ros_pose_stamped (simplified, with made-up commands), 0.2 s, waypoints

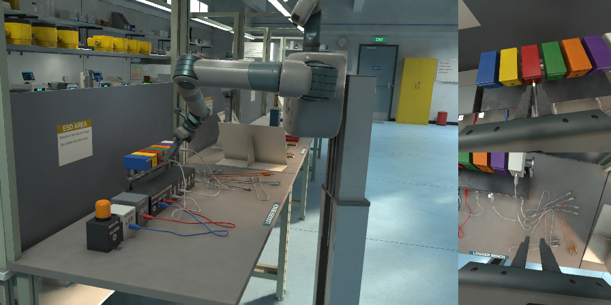R 332 -496 1148, 0 0 -100, -29 -96 0, 27. L 602 -222 1003, 55 -16 -82, -29 -96 0, 13. Base. Camera 392 1532 1405, -3 -98 -21, -100 3 4
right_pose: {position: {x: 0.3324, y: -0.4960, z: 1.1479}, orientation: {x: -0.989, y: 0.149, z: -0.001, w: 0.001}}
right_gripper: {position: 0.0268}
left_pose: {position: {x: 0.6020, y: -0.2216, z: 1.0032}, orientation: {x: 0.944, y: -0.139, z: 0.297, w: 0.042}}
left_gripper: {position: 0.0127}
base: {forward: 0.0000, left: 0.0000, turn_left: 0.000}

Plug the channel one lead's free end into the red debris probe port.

right_pose: {position: {x: 0.3323, y: -0.4961, z: 1.1482}, orientation: {x: -0.988, y: 0.151, z: -0.004, w: -0.001}}
left_pose: {position: {x: 0.6179, y: -0.2261, z: 1.0034}, orientation: {x: 0.943, y: -0.139, z: 0.299, w: 0.043}}
left_gripper: {position: 0.0004}
base: {forward: -0.0003, left: 0.0000, turn_left: 0.000}
